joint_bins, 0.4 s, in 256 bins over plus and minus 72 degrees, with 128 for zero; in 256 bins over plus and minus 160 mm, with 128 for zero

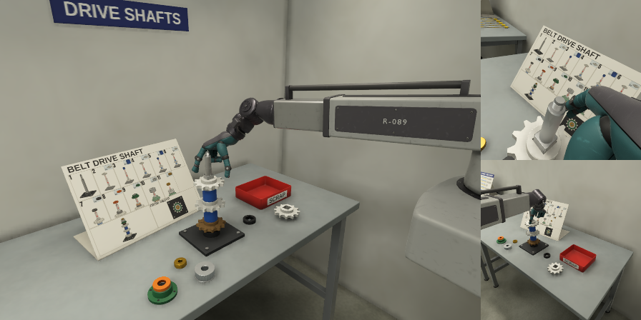R joints -16 86 133 33 -58 -22, 682 298 228, -21 30 -93, 83 55 -1, 93, tips 15 -10 122, 24 104 119, 7 105 123, -9 32 78, -18 33 70. Torso joints 693. Base. Camera -82 680 560, 79 -51 -33, -55 -84 -1

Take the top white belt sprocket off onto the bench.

128 124 129 129 132 125 255 128 128 128 128 128 128 128 128 128 128 128 128 128 128 128 128 128 128 128
